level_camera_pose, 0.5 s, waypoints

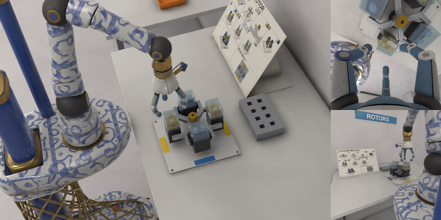R -131 1261 1196, -1 100 -2, 26 -2 -96, 71, tips 0 -44 147, 38 21 146, -38 22 146. Base. Camera 2358, -8 73 68, 99 11 0
R467815549499600498526498404071t500500500i500500500m500500500 B500500500

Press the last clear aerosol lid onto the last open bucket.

R447798550499600498526498403072i501501500
